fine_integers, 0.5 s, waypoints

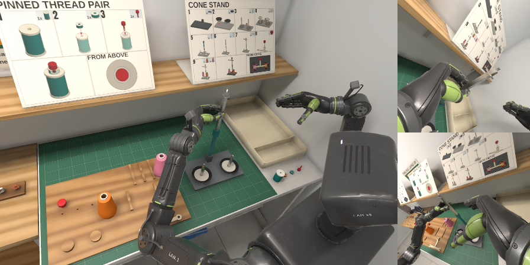R 358 -284 1183, 16 89 -42, 98 -18 0, 96, tips 15 -12 123, 21 106 124, 4 106 125, -13 107 122, -28 104 102. L 523 -112 1114, -19 -98 -1, -98 19 4, 6, tips 15 -35 124, 23 -56 126, 6 -57 125, -10 -43 56, -22 -42 51. Base. Camera 43 415 1681, 53 -48 -70, -56 -81 14
35832,-28442,118263,-16753,-14035,-10732,9600,1496,-1202,12307,2110,10571,12422,396,10625,12529,-1254,10675,12161,-2815,10440,10220,52251,-11237,111356,10949,-12717,10359,644,1491,-3463,12438,2265,-5560,12568,593,-5655,12530,-1000,-4289,5589,-2173,-4155,5067,0,0,0

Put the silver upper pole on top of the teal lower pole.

35833,-28419,118268,-16754,-14037,-10733,9600,1493,-1193,12310,2113,10562,12425,393,10616,12531,-1256,10666,12164,-2815,10434,10224,52209,-11250,110643,10950,-12714,10361,0,1905,-5794,11536,2088,-4059,11900,530,-4700,12073,-1012,-4315,5572,-2133,-4156,5064,-12,17,3
